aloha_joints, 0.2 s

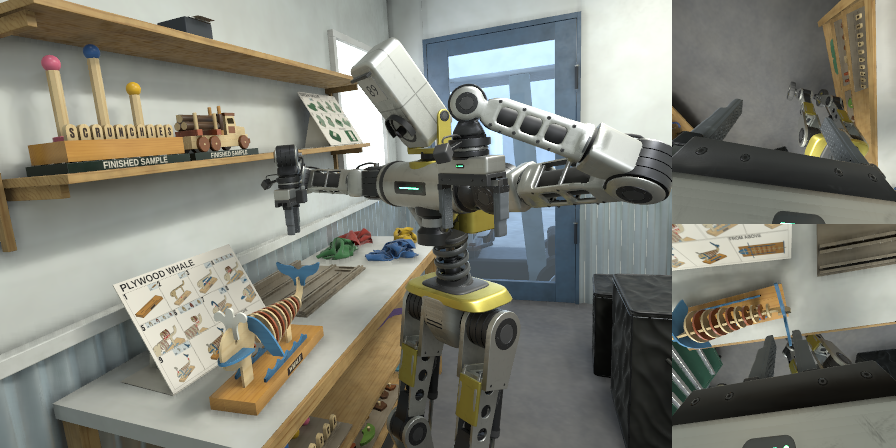R joints 94 71 -71 129 -74 107 111, 317 -271 322, 1 0 -100, -77 -64 0, 24. L joints 162 84 -122 130 -58 115 -129, 248 328 390, 0 0 -100, 0 -100 0, 110. Torso joints 473. Base. Camera 845 876 553, -50 -85 -18, -85 52 -9
[2.829, 1.473, -2.137, 2.272, -1.011, 2.009, -2.249, 1.00, 1.642, 1.245, -1.232, 2.248, -1.296, 1.867, 1.929, 0.22, 0.473, 0.000, 0.000, 0.000]

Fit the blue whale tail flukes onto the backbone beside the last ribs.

done
